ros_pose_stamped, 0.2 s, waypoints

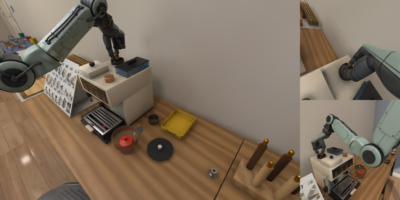R 638 -100 1038, 0 0 -100, 96 29 0, 4, tips 26 40 148, 21 71 149, 8 54 76, -13 51 67. Camera 82 -630 1309, 68 42 -60, 49 -87 -6
pose: {position: {x: 0.6379, y: -0.1000, z: 1.0381}, orientation: {x: -0.597, y: -0.802, z: 0.001, w: 0.002}}
gripper: {position: 0.0036}
thumb: {thumb_x: 0.0263, thumb_y: 0.0396, thumb_z: 0.1477}
index: {index_x: 0.0215, index_y: 0.0705, index_z: 0.1494}
middle: {middle_x: 0.0082, middle_y: 0.0541, middle_z: 0.0757}
ring: {ring_x: -0.0134, ring_y: 0.0514, ring_z: 0.0671}

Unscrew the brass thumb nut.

pose: {position: {x: 0.6385, y: -0.1059, z: 1.0384}, orientation: {x: -0.449, y: -0.893, z: 0.001, w: 0.001}}
gripper: {position: 0.0000}
thumb: {thumb_x: 0.0185, thumb_y: 0.0628, thumb_z: 0.1387}
index: {index_x: 0.0264, index_y: 0.0428, index_z: 0.1375}
middle: {middle_x: 0.0082, middle_y: 0.0540, middle_z: 0.0760}
ring: {ring_x: -0.0134, ring_y: 0.0507, ring_z: 0.0676}
